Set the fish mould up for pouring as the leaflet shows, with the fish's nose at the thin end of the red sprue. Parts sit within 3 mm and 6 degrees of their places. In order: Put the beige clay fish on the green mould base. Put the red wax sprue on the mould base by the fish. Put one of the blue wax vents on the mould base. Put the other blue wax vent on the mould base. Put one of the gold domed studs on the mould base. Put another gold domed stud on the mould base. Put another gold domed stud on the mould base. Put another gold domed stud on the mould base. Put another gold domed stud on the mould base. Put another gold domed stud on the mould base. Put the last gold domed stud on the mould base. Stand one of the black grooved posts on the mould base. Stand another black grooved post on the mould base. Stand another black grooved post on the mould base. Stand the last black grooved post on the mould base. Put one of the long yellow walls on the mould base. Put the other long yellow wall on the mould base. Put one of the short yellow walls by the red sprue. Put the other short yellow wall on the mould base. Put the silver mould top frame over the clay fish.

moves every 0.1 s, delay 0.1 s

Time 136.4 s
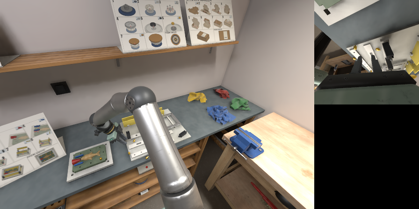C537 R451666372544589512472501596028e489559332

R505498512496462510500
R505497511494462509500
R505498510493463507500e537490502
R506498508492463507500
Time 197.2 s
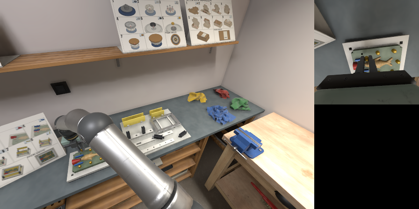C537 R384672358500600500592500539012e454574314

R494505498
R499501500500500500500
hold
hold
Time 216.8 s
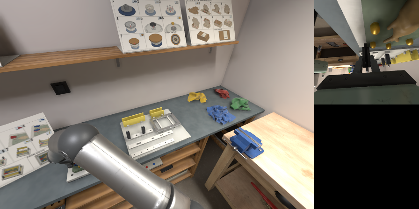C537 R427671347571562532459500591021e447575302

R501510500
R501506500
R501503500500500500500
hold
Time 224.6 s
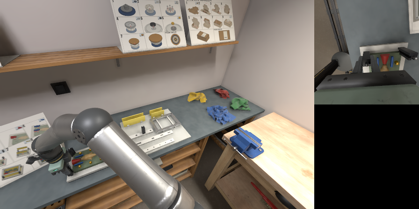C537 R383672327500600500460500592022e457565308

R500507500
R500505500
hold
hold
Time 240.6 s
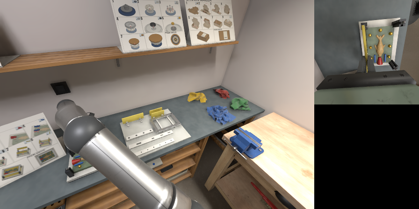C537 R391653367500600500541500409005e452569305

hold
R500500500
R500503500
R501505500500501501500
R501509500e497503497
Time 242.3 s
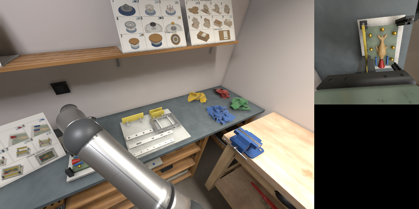C537 R391662367499600500541500409005e449572305

R500521500
R500520499
R500517499
R500511500
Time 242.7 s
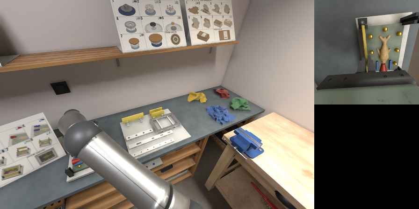C537 R391671367499600500541501409005e448576306

R500506500
R500503500
hold
hold
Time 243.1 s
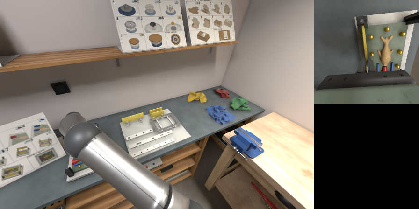C537 R391673367499600500541501409005e447577306

R500500499500500500511
hold
hold
hold
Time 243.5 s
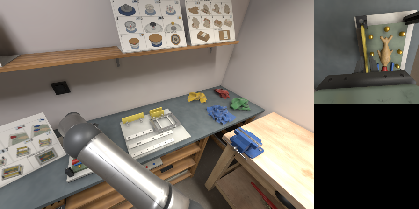C537 R391673366499600500541501409016e447577306

hold
hold
hold
R500493500
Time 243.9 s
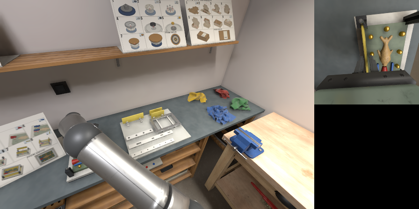C537 R391673366499600500541501409016e447577306

R500486501
R504480506
R511477513500500500506
R521480524
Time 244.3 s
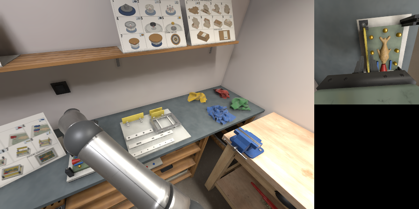C537 R393665369499600500541501409022e450573306

R530486535
R537492544
R540496547
R542499549
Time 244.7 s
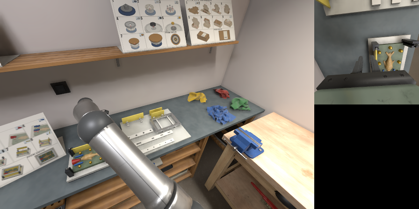C537 R406661385499600500541501409022e455572313

R542500550
R542502550
R543504549
R542505549
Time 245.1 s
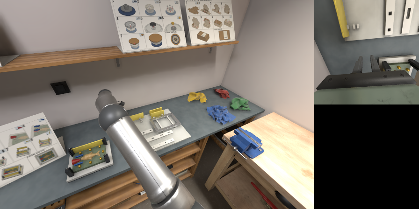C537 R427661409499600500541500409022e465578331

R542507549
R540508547
R537508543
R528507533
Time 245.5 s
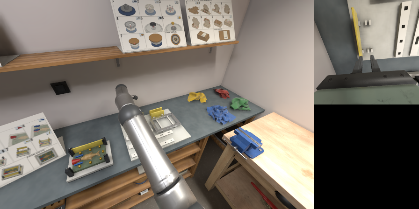C537 R443664428499600500541500409022e473588342

R519505523
R509502512
hold
hold
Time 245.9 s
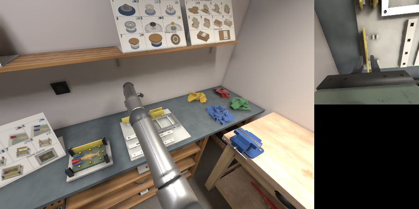C537 R450666436499600500541501409022e481600351

R499507500500500499500
R500514500
R500520501
R500521500
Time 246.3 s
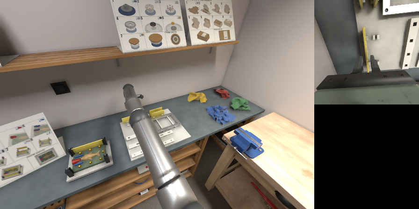C537 R450670436500600500541500409022e481602351

R500517500
R499509500
R500504500
hold
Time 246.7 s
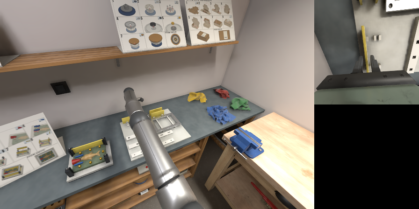C537 R450676436500600500541500409022e480605352

R500500500
R500500500500500500478
hold
R500500500
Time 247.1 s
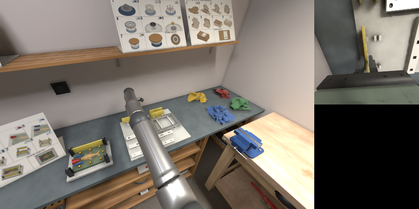C537 R450676436500600500541500409005e480605352

hold
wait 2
R500496500
R500491500
R500485500
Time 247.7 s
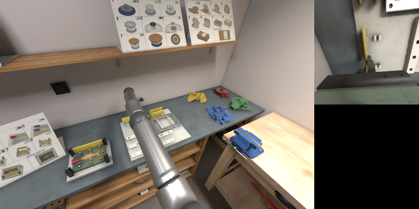C537 R450674436500600500541500409005e480604352

R499480498
R496477492
R493477484
R487479473
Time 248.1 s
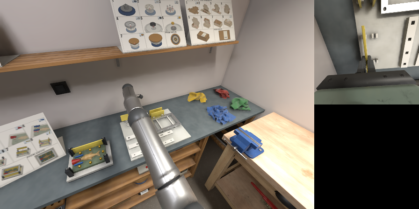C537 R449666434500600500541500409005e479599350

R482483462
R478485452
R476486448e480457458
R475486446
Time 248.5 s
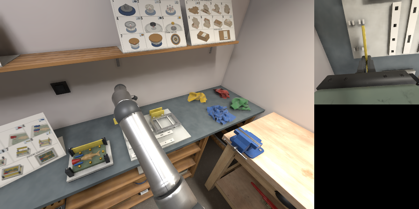C537 R441659416500600500541501409005e472578337

R475486445
R476487445
R475488445
R474491445
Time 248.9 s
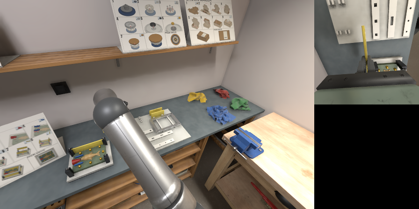C537 R428653389500600500541501409005e466560314

R474494444
R474496444
R474498444
R474500444
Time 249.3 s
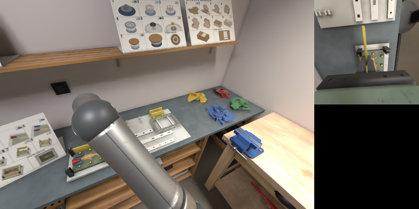C537 R416651364500600500541500409005e464552298

R475501445
R477502451
R481503458
R486505470
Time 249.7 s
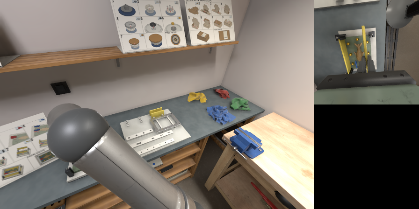C537 R407652344500600500541500409005e463550289

R492505482
R497504493
R499501498
hold
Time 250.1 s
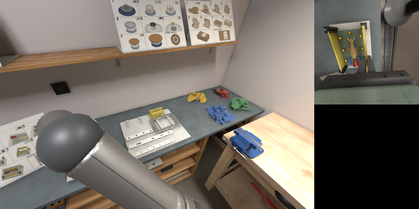C537 R404654337500600500541500409005e462549284

hold
R500502501
R500505501
R500509501
R501511500
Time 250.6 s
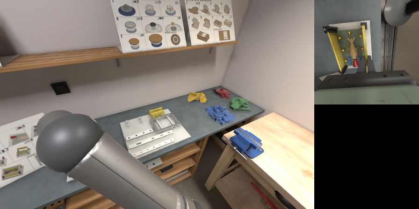C537 R404655337500600500541500409005e462550285

R500510500
R500508500
R500506500
R500505500
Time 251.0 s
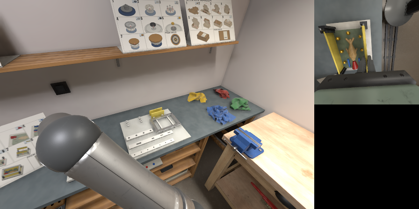C537 R404660337500600500541500409005e460552286

hold
hold
hold
R500505500
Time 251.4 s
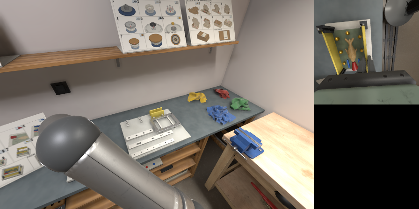C537 R404661337500600500541500409005e460552286

R500511500
R500518500
R500522500
R499520500
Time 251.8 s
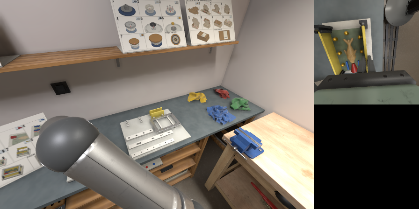C537 R404667337500600500541500409005e457555287

R500516500
R500511500
R500507500500500501500
hold
